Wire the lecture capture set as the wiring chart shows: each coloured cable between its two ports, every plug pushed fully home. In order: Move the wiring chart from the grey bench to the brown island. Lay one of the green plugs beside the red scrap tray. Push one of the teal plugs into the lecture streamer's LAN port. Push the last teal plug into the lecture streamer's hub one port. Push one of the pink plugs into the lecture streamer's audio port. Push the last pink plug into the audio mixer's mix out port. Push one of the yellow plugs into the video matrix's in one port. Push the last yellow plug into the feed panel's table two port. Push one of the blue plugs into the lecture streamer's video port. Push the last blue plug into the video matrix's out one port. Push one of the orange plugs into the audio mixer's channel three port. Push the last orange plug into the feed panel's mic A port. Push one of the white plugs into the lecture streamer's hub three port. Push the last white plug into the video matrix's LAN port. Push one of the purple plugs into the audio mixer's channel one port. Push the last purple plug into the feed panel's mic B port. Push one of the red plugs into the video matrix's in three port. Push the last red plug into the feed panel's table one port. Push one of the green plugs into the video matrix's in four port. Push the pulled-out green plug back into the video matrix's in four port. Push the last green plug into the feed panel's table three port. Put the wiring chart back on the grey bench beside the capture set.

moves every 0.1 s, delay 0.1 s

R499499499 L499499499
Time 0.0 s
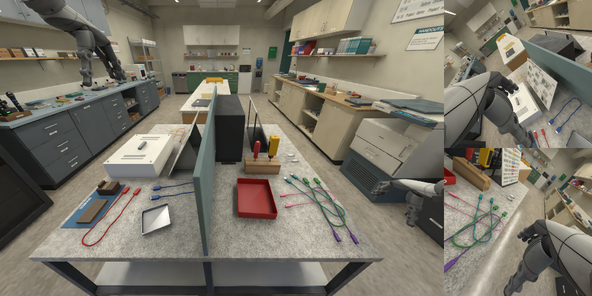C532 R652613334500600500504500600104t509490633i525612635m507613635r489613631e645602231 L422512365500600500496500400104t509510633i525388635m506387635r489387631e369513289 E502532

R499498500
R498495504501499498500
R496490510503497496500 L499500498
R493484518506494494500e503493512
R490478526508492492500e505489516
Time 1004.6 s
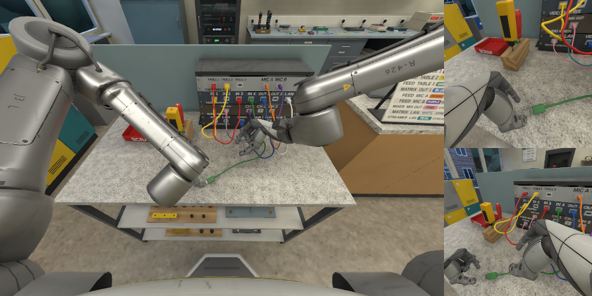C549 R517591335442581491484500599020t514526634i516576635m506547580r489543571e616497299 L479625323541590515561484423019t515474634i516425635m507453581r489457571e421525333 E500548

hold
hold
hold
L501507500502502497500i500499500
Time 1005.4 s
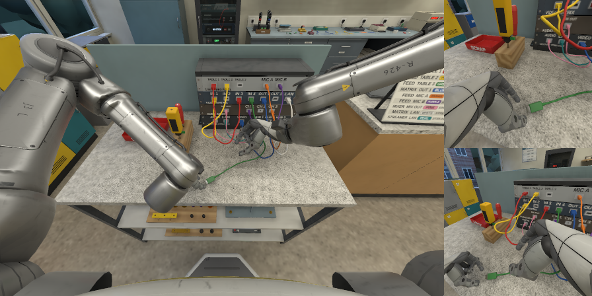C549 R517591335442581491484500599020t514526634i516576635m506547580r489543571e616497300 L481630324551585515553483417019t515474634i517424635m507453581r489457571e417532333 E500548

L509508505502503496500
L510505505
L509502505
L508501504e508499502
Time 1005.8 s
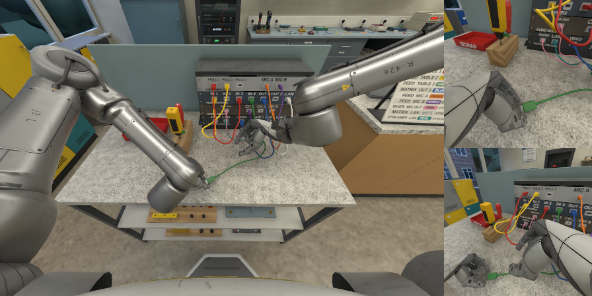C549 R517591335442581491484500599020t514526634i516576635m506547580r489543571e616497300 L485633326554583515550483415019t515474634i517425635m507453581r489457571e417535334 E500548

L507501504e506498502
Le503499501
hold
Li499498501
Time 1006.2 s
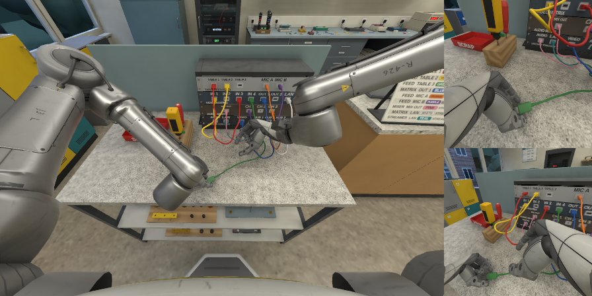C548 R517591335442581491484500599020t514526634i516576635m506547580r489543571e616498300 L487633328554583516550483415018t515474634i517426635m507453581r489457571e420535334 E500548

Lt500499500i499499500
Lt500496500i499503500
Li500504500
Lt501496500
Lt500497500i500504500
Lt500497500i500504500
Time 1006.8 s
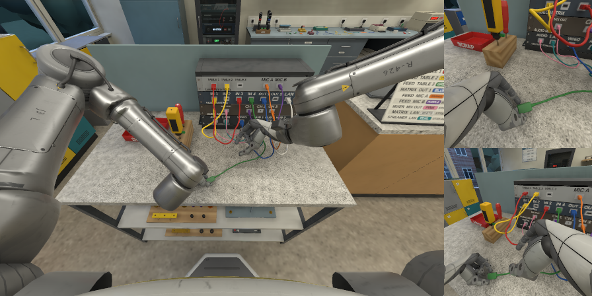C549 R517591335442581491484500599020t514526634i516576635m506547580r489543571e616498300 L487633328554583516550483415011t515469634i517430635m507453581r489457571e420535334 E500548

Lt500497500i500504500
Lt500497500i500504500
Lt500497500i500504500
Lt500497500i500505500
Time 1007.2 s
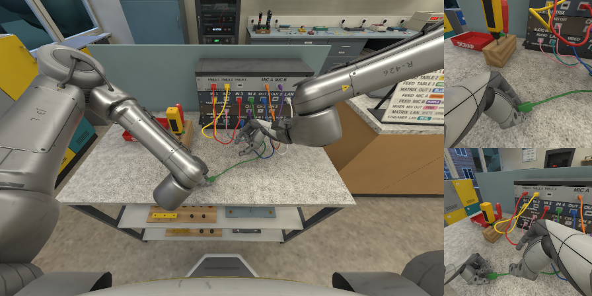C549 R517591335442581491484500599020t514526634i516576635m506547580r489543571e616498300 L487633328554583516550483415007t516466634i517434635m507453581r489457571e420535334 E500548

Lt500497500i500505500
Lt501497500i501505500
Li500503499
Lt501491497i502509496m500500497r500500498
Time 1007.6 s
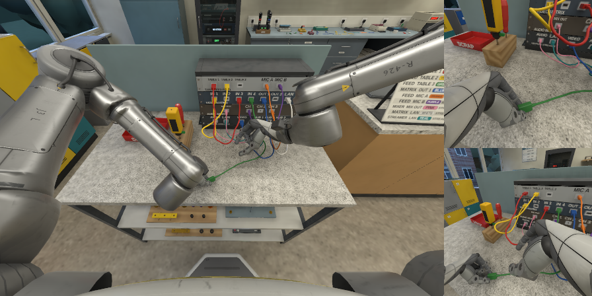C549 R517591335442581491484500599020t514526634i516576635m506547580r489543571e616498300 L487633328554583515550483415003t516465634i517438636m507453581r489457571e420535334 E500548

Lt501485495i502513494r500500497
Lt501491497i501507497m500500496r500500497
Lt500494498i500504499m500500497r500500497
Lt500494498m500500497r500500497
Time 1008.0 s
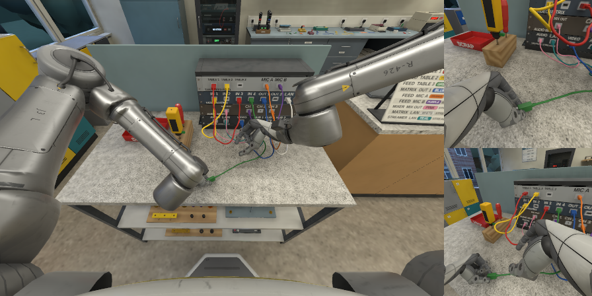C549 R517591335442581491484500599020t514526634i516576635m506547580r489543571e616498300 L487633328554583515550483415001t516463634i517439635m507453576r489457568e420535334 E500548

Lt500494498i501505499m500500497r500500497
Lt500494498i501506498m500500497r500500497
hold
Lt501493498m500500497r500499497
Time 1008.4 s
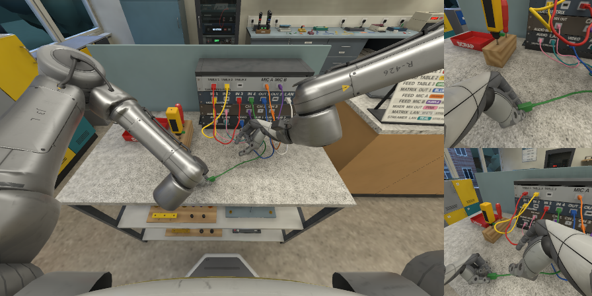C549 R517591335442581491484500599020t514526634i516576635m506547580r489543571e616498300 L487633328554583515550483415002t516464634i517439635m507453573r489457565e420535334 E500548

hold
Lt501493498m500500497
Lt501493498m500499498r500499499
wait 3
L500493499t501492498i501506498m500500499r500499499
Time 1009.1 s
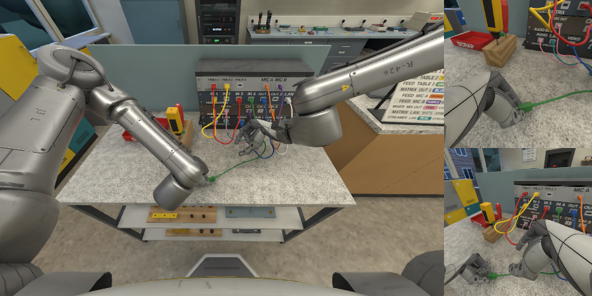C549 R517591335442581491484500599020t514526634i516576635m506547580r489543571e616498300 L487633328554583515550483415002t516464634i517439635m507452569r489455562e420535334 E500548

R499500498 L500487498499500499500t501491498
R496502495501498501500e504511504 L499486498493500497500t501491498
R491506491501495502500e507520508 L498488499487501494500t501492498i501507498
R488508490501493502500e507525510 L497488500482501491500t501491498i501508498m500500499
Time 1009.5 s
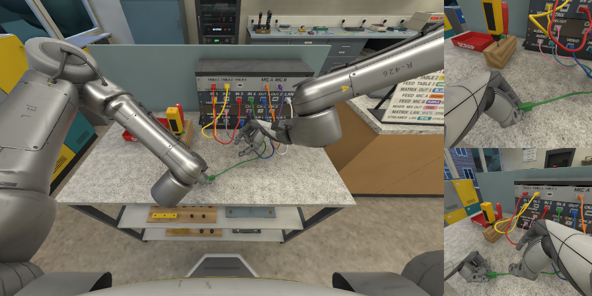C548 R516592334441580490482499598020t514526634i516576635m506547580r489543571e618501301 L487629327556582510550476417002t516463634i518439635m507451569r489454561e414528332 E500548

R487510489501492502500e506527511 L497489500480501490500t501489497i501510497
R486510489501491502500e504528512 L497489499479501490500t501487496i502512496
R486510490502491503500e503528512 L497489499479502490500t502485495i503514495
R487510492502492503500e502527511 L497490498480502490500t502483494i503516494
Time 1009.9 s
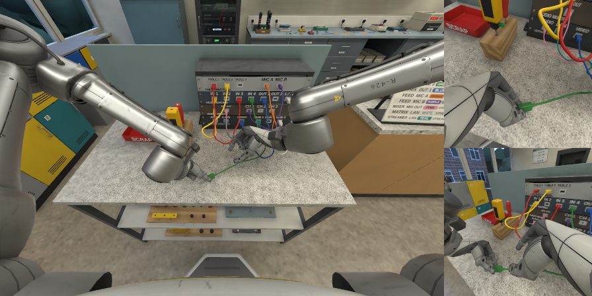C549 R511596330441579485472497596020t514526634i516576635m506547580r489543571e619509305 L487625326565575491545452425001t516463634i517439635m507451568r489454561e404520326 E500548

R487511492501492503500e501526510 L498490498480502489500t502481493i503517493e491479487
R488509494501493502500e500524509 L499490499480501489500t502482493e479499487
R489508495501493502500e500522508 L499491501481500489500t502482493e459529485
R489508496501493502500e498519508 L498493500481501489500t502482493e449550483
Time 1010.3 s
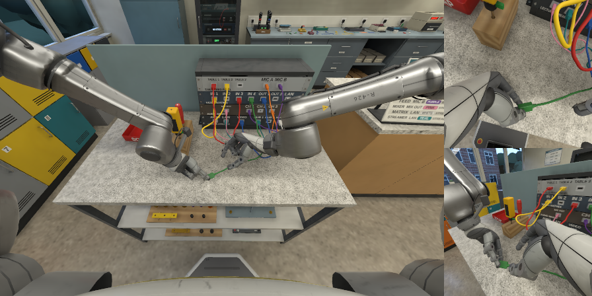C549 R506600327441578480461494592020t514526634i516576635m506547580r489543571e620519309 L486621325574560470536427442000t517462634i519439635m507451568r489454561e397512320 E500548

R488508496501494502500 L496492497480502489500t502482494
R490507497501495502500 L497494496480502488500
R492506497501495502500e495512507 L498496495480501489500
R496504498501496502500 L499498496487500492500
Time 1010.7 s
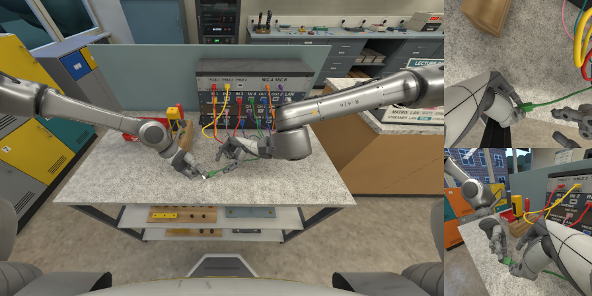C549 R501604326441577476453492588020t514526634i516576635m506547580r489543571e619526312 L486617324580539454524410465000t517462634i519440635m507451568r489454561e381530314 E500548

L500498497494500496500
Lt503485495i501515494
L501499499500500499500t502491497i499509497r499499499
L500500499t502493498i499506498
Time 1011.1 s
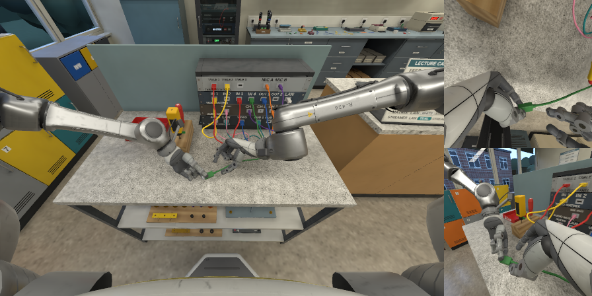C549 R500605326440576474450490586020t514526634i516576635m506547580r489543571e619528313 L486616323582528450518405476001t516462634i519440635m507451568r489454561e377537312 E500548

Lt502493498
Lt502492498
Lt503492498
hold
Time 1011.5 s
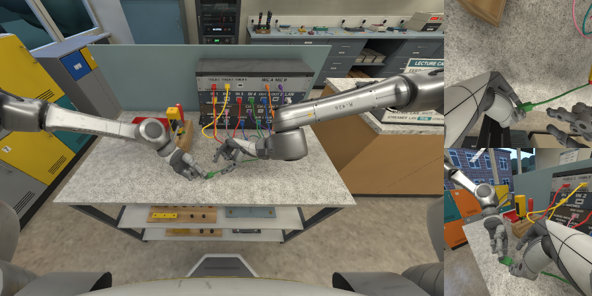C549 R500605326440576474450490586020t514526634i516576635m506547580r489543571e619529313 L486617323582528450518405476002t516463634i517439635m507452568r488453560e377538311 E500548

hold
R497505497502502502500i500499500
R493511496504503504500t500504499i500496499m500500499e509546500
R492514496505504506500t500501500i500499500m501500500e513562497
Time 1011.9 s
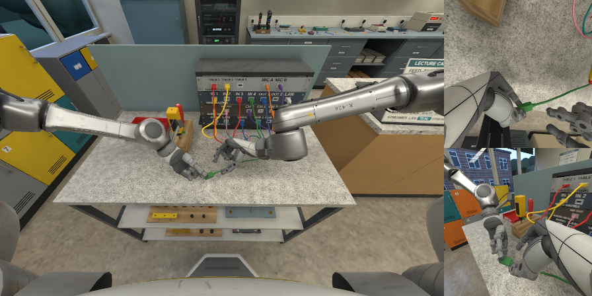C549 R500605326440576475451489586020t514526634i516576635m506547580r489543571e620531313 L486617323582528450518405476002t516463634i517439635m507452568r488453560e377538312 E500548

R493513496506505506500t500503500i500497500m500500499e513564492
R493511496505504505500t500506499i500494499m500500497r500500497e508557491
R492510496504503504500t500499500i500501500m500500501r500500501
R492509496r500500501
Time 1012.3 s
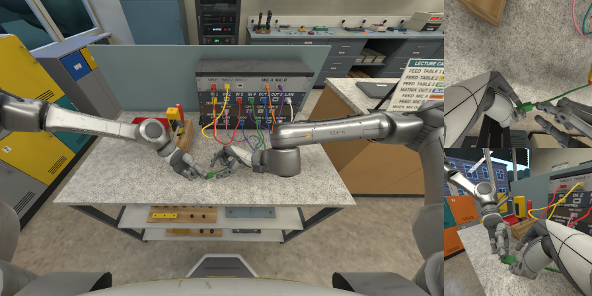C549 R496611325433573484457480588014t515529634i517573635m507547579r489543570e624555311 L486617323582528450518405476002t516463634i517439635m507452568r488453560e377538311 E500548

R493508497t499495501e496522499
R493507498e495521499
R494506498
hold
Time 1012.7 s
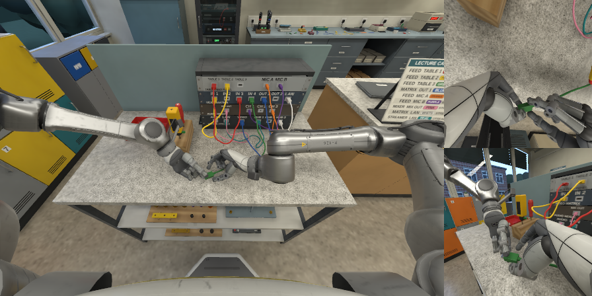C549 R493614324432572486458478588019t515526634i517575635m507547581r489543571e623565310 L486616323582528450518405476002t516463634i517439635m507452568r488453560e377538311 E500548

hold
hold
Rt501504500i500498500
Rt501506500i500496500e501505498
hold
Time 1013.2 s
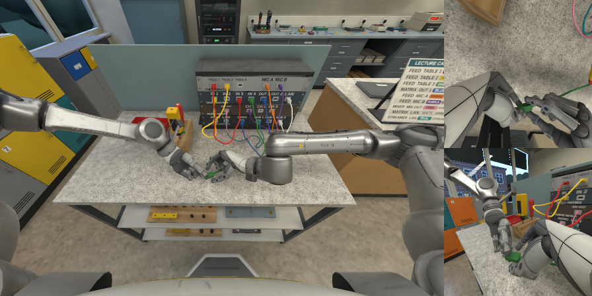C549 R492615324432572486458477588018t515526634i517575635m507547581r489543571e622567310 L486616323582528450518405476002t516463634i517439635m507452568r488453560e377538312 E500548

Rt501505500i500496500
Rt501504500i500496500
Rt501504500i500496500
Rt500499500i500496500
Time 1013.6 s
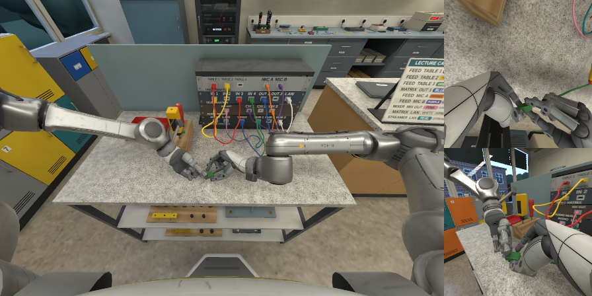C549 R492615324432572486458477588010t516532634i517570635m507547581r489543571e622569309 L486616323582528450518405476002t516463634i517439635m507452568r488453560e377538311 E500548

Ri500496500
Ri500496500
Ri500495500
Rt500505499i500497499m500500499
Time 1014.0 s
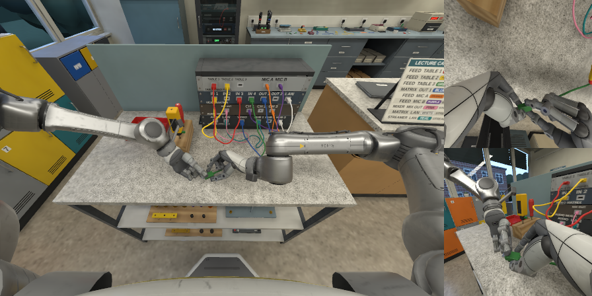C549 R492615324432572486458477588009t515531634i517566636m507547581r489543571e623569309 L486616323582528450518405476002t516463634i517439635m507452568r488453560e377538311 E500548

Rt501512497i501491497m500500497r500500498
Rt502518495i503486495m500500496r500500497
Rt502518494i503485494r500500497
Rt502518495i503484494m500500497r500500497
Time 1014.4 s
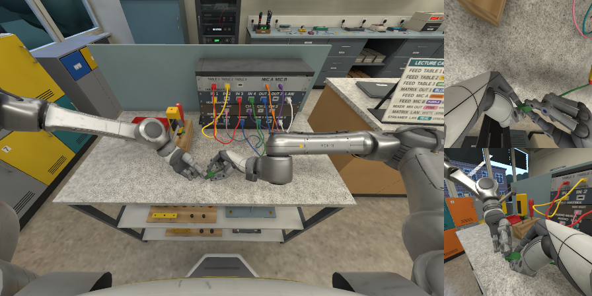C549 R492615324432572486458477588006t516534634i517565635m507547577r489543569e623569309 L486616323582528450518405476002t516463634i517439635m507452568r488453560e377538311 E500548

Rt501517495m500500497r500500497e500505498
Rt501517495m500500497r500500497
Rt501517495m500500497r500500497e502508496
Rt501517495m500500497r500501497
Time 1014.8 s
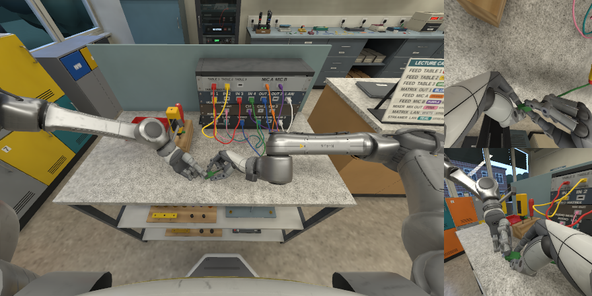C549 R492615324432572486458477588005t516534634i518565635m507547574r489543566e623570309 L486616323582528450518405476002t516463634i517439635m507452568r488453560e377538311 E500548

Rt501517495m500500497r500501497e500507497
Rt502517495m500500497r500501497
Rt502517495m500500497r500501498e501509496
R500499498t502517495m500501498
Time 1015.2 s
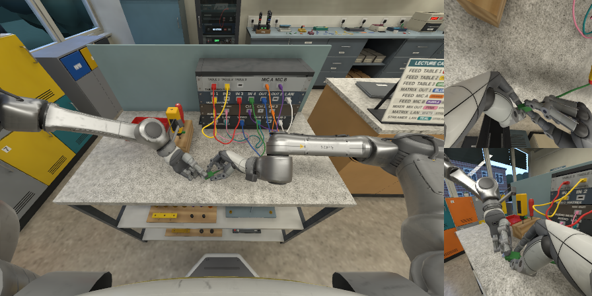C549 R492615324432572486458478588005t516534634i518565635m507547571r489544562e623573307 L486616323582528450518405476002t516463634i517439635m507452568r488453560e377538311 E500548

Rt502517495m500501498r500502499
Rt502517495m500501499
Rt502517495
Rt502517495
Rt502517495
Rt502517495
R500499498t502516495
Rt502516495
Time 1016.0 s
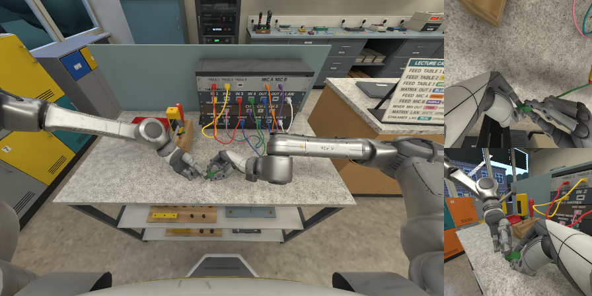C549 R492615324432572486458477588006t516534634i518565635m507548568r489547560e623575306 L486616323582528450518405476002t516463634i517439635m507452568r488453560e377538311 E500548

Rt502516495
Rt502517495
Rt502517495
Rt502520493i502480492 Lt502494498i501505498
Rt504530488i505471487 Lt501498499i500502499
Rt504531487i506470486 Lt500501500i500499500
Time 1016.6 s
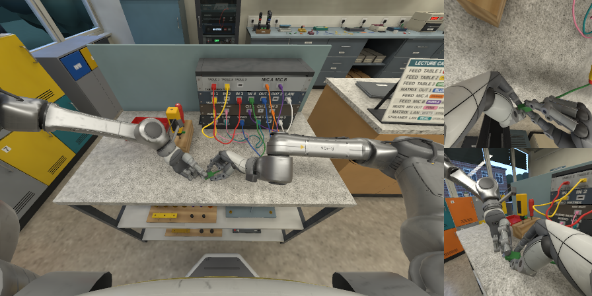C549 R492615324432572486458477588006t516534634i517565635m507548568r489547560e623575306 L486616323582528450518405476002t516463634i517439635m507452568r488453560e377538311 E500548

Rt504531487
Rt504531487 Li500499500
Rt504531487 Lt500501500i500499500
Rt504531487 Lt499503500i499497500
Rt504531487 Lt499507500i499492500m500501503r500502503
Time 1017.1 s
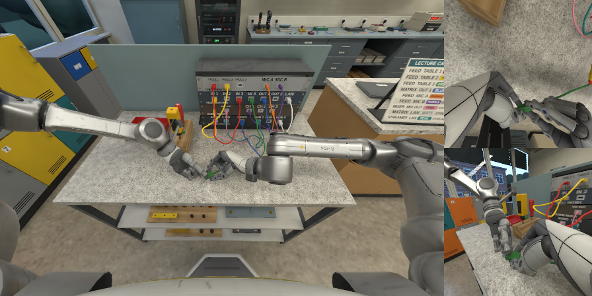C549 R492615324432572486458477588005t516535634i517565635m507548568r489547560e623575306 L486616323582528450518405476004t516465634i517437635m507451568r488453560e377538311 E500548

Rt503531487 Lt499508500i499490500m500501505r500501505
Rt503531487 Lt499504500m499501508r501501506
Rt503531487i506469485 Lm499501507r501501506
Rt503531487 Lm499499504r500501505
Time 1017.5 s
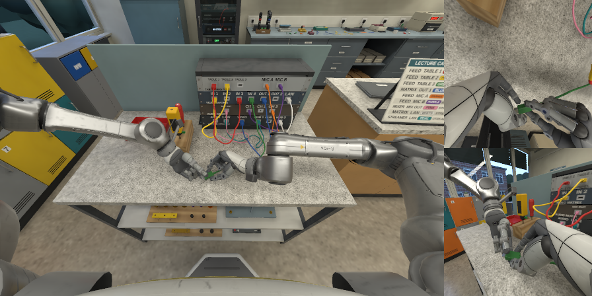C549 R492615324432572486458477588005t516535634i517565635m507548568r489547560e623575306 L486616323582528450518405476016t515472634i516427635m507453574r489454565e377538312 E500548

Rt503531487 Lm500500502r500502504
Rt503531487 Lm500500502r500501503
Rt503531487 Lm500500502
Rt503531487 Lm500500502
Rt503531487 L500499499m500500502
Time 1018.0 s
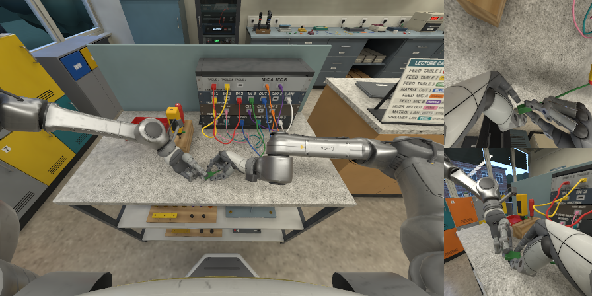C549 R492615324432572486458477588005t516535634i517564635m507548568r489547560e623575306 L486616323582528450518405476016t515472634i516426635m507453578r489456571e377538312 E500548

Rt503531487 L496498500
Rt503531487 L492496502
Rt503531487 L489495503
Rt503531487 L488495503
Rt503531487 L487495503
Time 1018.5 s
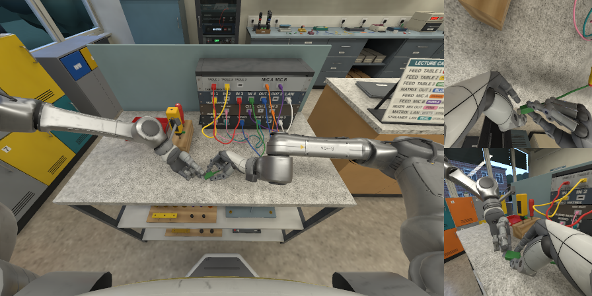C549 R492615324432572486458477588005t516535634i517564635m507548568r489547560e623575306 L483615324582528450518405476016t515472634i516426635m507454580r489456571e375537309 E500548

Rt503531487 L486494503
Rt503531487 L486494504
Rt503531487 L487494503
Rt503531487 L492496502
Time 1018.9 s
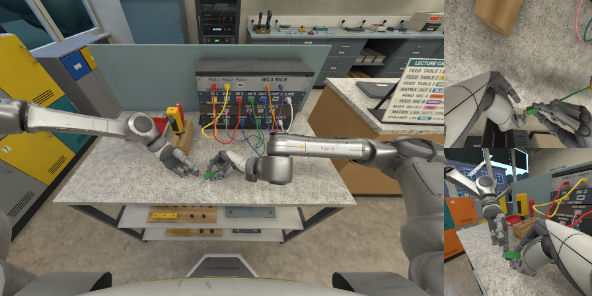C549 R492615324432572486458477588005t516535634i517564635m507548568r489547560e624575306 L476613326582528450518405476016t515472634i516426635m507454580r489456571e371536305 E500548

Rt503531487 L497498500
Rt503531487
Rt503531487
Rt503531487
Rt503531487
Rt503531487
Rt503531487 L501499499
Rt503531487
Rt503531487
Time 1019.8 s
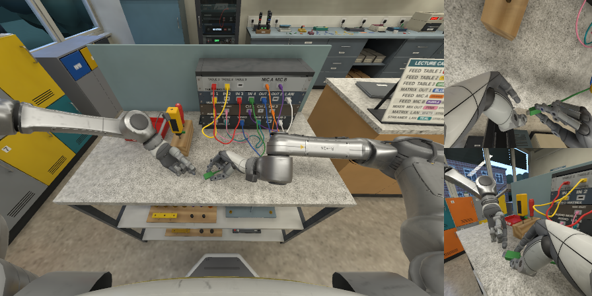C549 R492615324432572486458477588005t516535634i517564635m507548568r489547560e624575306 L475612326582528450518405476016t515472634i516426635m507454580r489456571e370536304 E500548

Rt503531487
Rt503531487
Rt503531487 L497494498
Rt503531487 L490485498502499501500e494487490
R497494499500501500500t503531487 L483476498506496502500e488477479
R492485500t503531487 L478470497512492503500
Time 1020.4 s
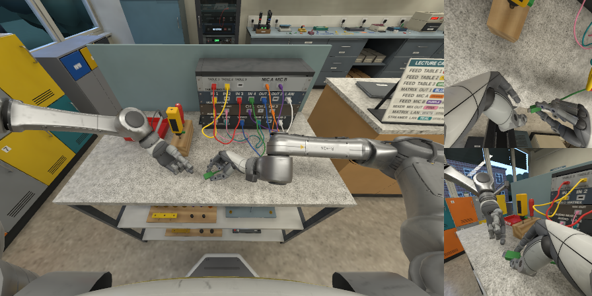C549 R492615324432572486459478588005t516535634i517564635m507548568r489547560e623575306 L472609326583529452519405474016t515472634i516426635m507454580r489456571e369534302 E500548

R487477501499505498500t503531487 L475469500516490504500
R485471502497512496500t503531487 L472471506518489504500
R487469504495518494500t503531487 L473475514519489503500
R491467506494521494500t503531487 L476478520520490501500
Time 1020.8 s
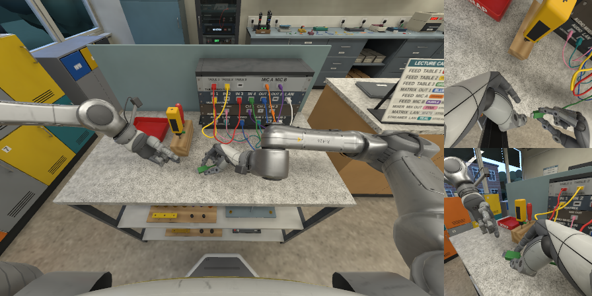C548 R487606326433574492468482593005t516535634i517564635m507548568r489547560e618575312 L461597329587542473528415456016t515472634i516426635m507454580r489456571e361523286 E500548

R496467507493522494500t503531487 L481481524520492500500
R501467508492523494500t503531487 L487484525518492500500
R505467509492523494500t503531487 L492486524516493499500
R507468511492523494500t503531487 L497488522515494499500
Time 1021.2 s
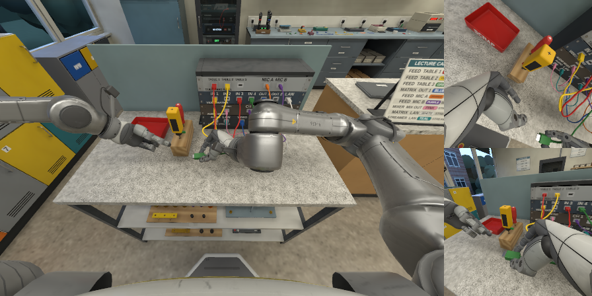C548 R486592329438579503498494600005t516535634i517564635m507548568r489547560e603570323 L454590341589546496534429439016t515472634i516426635m507454580r489456571e357519274 E500548

R509469511491522495500t503531487 L499489519514495499500
R511469512491522496500t503531487e477458514 L501490517512496498500e503495505
R513469513491522497500t503531487e485447510 L502493512508498498500e504494506
R514469513490523497500t503531487e491442505 L502496505504499499500e503497505
